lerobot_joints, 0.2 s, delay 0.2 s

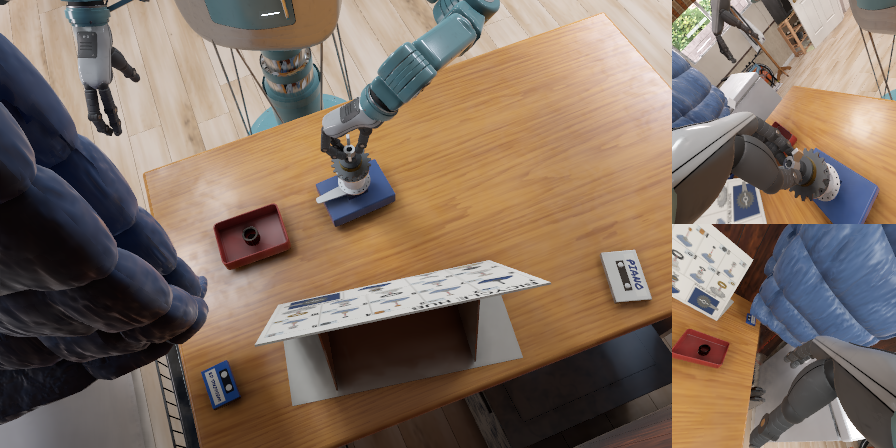R joints 98 36 -73 118 60 -97 75, 501 -118 297, 0 0 -100, 100 0 0, 96, tips 15 -12 123, 21 106 124, 4 106 125. L joints 51 49 -28 96 90 -88 -47, 489 267 176, 0 0 -100, -22 98 0, 16, tips 16 -28 125, 24 -60 126, 6 -59 126. Torso joints 280. Base. Camera 1052 413 988, -44 -16 -88, -14 98 -11
{"right_j1.pos": 97.6, "right_j2.pos": 36.0, "right_j3.pos": -73.2, "right_j4.pos": 117.6, "right_j5.pos": 60.1, "right_j6.pos": -97.2, "right_j7.pos": 75.1, "right_grip.pos": 100, "right_thumb_x.pos": 15.0, "right_thumb_y.pos": -12.0, "right_thumb_z.pos": 123.1, "right_index_x.pos": 21.2, "right_index_y.pos": 105.6, "right_index_z.pos": 124.3, "right_middle_x.pos": 4.0, "right_middle_y.pos": 106.3, "right_middle_z.pos": 125.3, "left_j1.pos": 51.0, "left_j2.pos": 49.2, "left_j3.pos": -28.4, "left_j4.pos": 96.2, "left_j5.pos": 89.8, "left_j6.pos": -87.9, "left_j7.pos": -47.5, "left_grip.pos": 17, "left_thumb_x.pos": 15.6, "left_thumb_y.pos": -28.1, "left_thumb_z.pos": 124.6, "left_index_x.pos": 24.3, "left_index_y.pos": -59.7, "left_index_z.pos": 126.1, "left_middle_x.pos": 6.3, "left_middle_y.pos": -59.0, "left_middle_z.pos": 125.6, "t1.pos": 280.4, "forward.pos": 0.0, "left.pos": 0.0, "turn_left.pos": 0.0}

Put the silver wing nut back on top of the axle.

{"right_j1.pos": 97.6, "right_j2.pos": 36.1, "right_j3.pos": -73.2, "right_j4.pos": 117.6, "right_j5.pos": 60.1, "right_j6.pos": -97.2, "right_j7.pos": 75.1, "right_grip.pos": 100, "right_thumb_x.pos": 15.0, "right_thumb_y.pos": -12.0, "right_thumb_z.pos": 123.1, "right_index_x.pos": 21.2, "right_index_y.pos": 105.6, "right_index_z.pos": 124.3, "right_middle_x.pos": 4.0, "right_middle_y.pos": 106.3, "right_middle_z.pos": 125.3, "left_j1.pos": 53.0, "left_j2.pos": 48.9, "left_j3.pos": -28.4, "left_j4.pos": 96.1, "left_j5.pos": 90.6, "left_j6.pos": -89.5, "left_j7.pos": -46.3, "left_grip.pos": 39, "left_thumb_x.pos": 15.5, "left_thumb_y.pos": -17.5, "left_thumb_z.pos": 124.6, "left_index_x.pos": 24.2, "left_index_y.pos": -73.9, "left_index_z.pos": 125.7, "left_middle_x.pos": 6.3, "left_middle_y.pos": -73.3, "left_middle_z.pos": 125.5, "t1.pos": 280.4, "forward.pos": -0.1, "left.pos": 0.0, "turn_left.pos": 0.0}
